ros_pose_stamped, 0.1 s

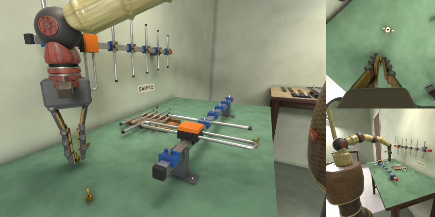R 778 398 34, 0 0 -100, -61 -79 0, 10. Base. Camera 427 668 246, 39 -88 -26, -92 -40 0
pose: {position: {x: 0.7781, y: 0.3979, z: 0.0337}, orientation: {x: -0.946, y: 0.325, z: 0.000, w: 0.000}}
gripper: {position: 0.0098}
base: {forward: 0.0000, left: 0.0000, turn_left: 0.000}

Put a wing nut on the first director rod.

pose: {position: {x: 0.7708, y: 0.3920, z: 0.0776}, orientation: {x: -0.946, y: 0.325, z: 0.000, w: 0.000}}
gripper: {position: 0.0023}
base: {forward: 0.0002, left: 0.0002, turn_left: 0.000}
